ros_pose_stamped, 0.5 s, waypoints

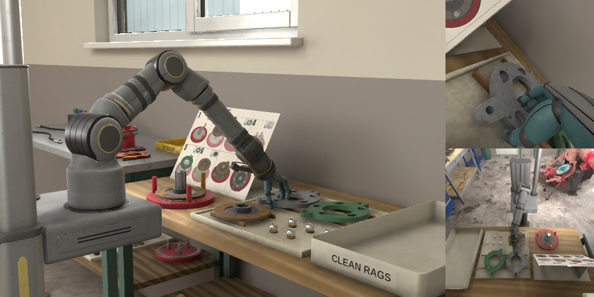R 619 -27 23, 10 0 -99, 99 1 10, 32, tips 13 17 104, 20 62 105, 5 62 105. Base. Camera -529 -1175 460, 63 76 -17, 77 -64 0
pose: {position: {x: 0.6195, y: -0.0267, z: 0.0233}, orientation: {x: 0.701, y: 0.711, z: 0.035, w: 0.037}}
gripper: {position: 0.0321}
thumb: {thumb_x: 0.0130, thumb_y: 0.0173, thumb_z: 0.1043}
index: {index_x: 0.0201, index_y: 0.0619, index_z: 0.1053}
middle: {middle_x: 0.0053, middle_y: 0.0621, middle_z: 0.1050}
base: {forward: 0.0000, left: 0.0000, turn_left: 0.000}

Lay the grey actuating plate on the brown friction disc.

pose: {position: {x: 0.6356, y: -0.0267, z: 0.0484}, orientation: {x: 0.699, y: 0.708, z: 0.073, w: 0.072}}
gripper: {position: 0.0000}
thumb: {thumb_x: 0.0151, thumb_y: 0.0435, thumb_z: 0.0970}
index: {index_x: 0.0178, index_y: 0.0416, index_z: 0.1002}
middle: {middle_x: 0.0049, middle_y: 0.0440, middle_z: 0.0996}
